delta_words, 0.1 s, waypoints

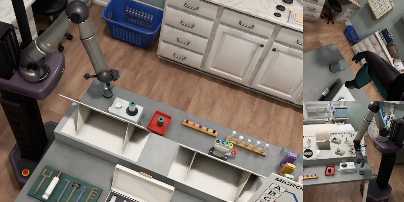R -74 1532 1239, 19 98 0, 2 0 100, 72, tips 15 3 125, 24 91 126, 6 90 126, -10 41 66, -21 40 59. Base. Camera 2514, 8 80 59, 99 -10 0

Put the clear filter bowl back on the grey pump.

R left 19 down 18 away 20 tipnear 1 ccw 8 tipleft 10 open 1t500500500i500500500m500500500r500500500l500500500 B500500500
